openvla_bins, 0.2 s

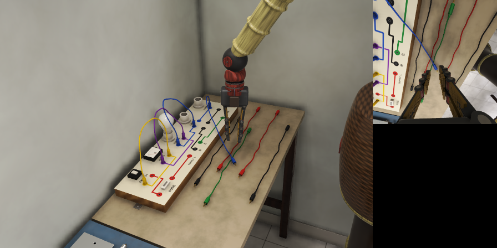R 170 40 1313, 4 91 42, 99 2 -14, 25. Base. Camera 878, -9 -83 -55

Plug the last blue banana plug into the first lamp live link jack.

127 153 133 131 92 101 48 128 128 128
